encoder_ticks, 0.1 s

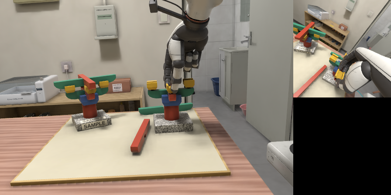R joints -20 -3 101 -72 106 81, 536 18 165, 17 0 -99, 4 -100 0, 29, tips 21 38 176, 34 90 178, 9 88 178, -15 61 80, -31 59 72. Torso joints 383. Base. Camera 611 768 324, 1 -97 -25, -100 1 -6
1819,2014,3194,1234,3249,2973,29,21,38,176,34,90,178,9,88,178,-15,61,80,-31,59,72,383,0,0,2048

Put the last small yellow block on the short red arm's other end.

1819,2016,3192,1233,3253,2975,31,21,37,176,34,91,178,9,90,178,-15,61,79,-30,59,72,383,0,0,2048
